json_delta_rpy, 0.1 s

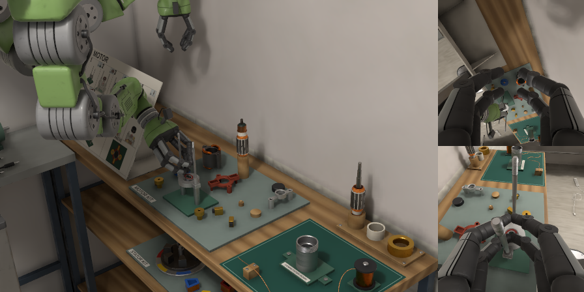R 436 -50 117, 16 -79 -60, -98 -20 0, 0, tips 18 -5 146, 18 6 147, -18 5 147, -18 -6 146. L 606 226 338, 0 0 -100, 91 -42 0, 21, tips 18 19 147, 18 -18 146, -18 -18 147, -18 18 147. Base. Camera -329 -1300 927, 51 73 -46, 81 -59 -5

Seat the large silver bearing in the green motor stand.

{"right": {"position": {"x": 0.1, "y": 0.1, "z": -2.7}, "thumb": {"thumb_x": 0.0, "thumb_y": -6.3, "thumb_z": 4.5}, "index": {"index_x": 0.0, "index_y": 8.9, "index_z": 6.3}, "middle": {"middle_x": 0.0, "middle_y": 9.0, "middle_z": 7.4}, "ring": {"ring_x": 0.0, "ring_y": -10.0, "ring_z": 7.2}}}
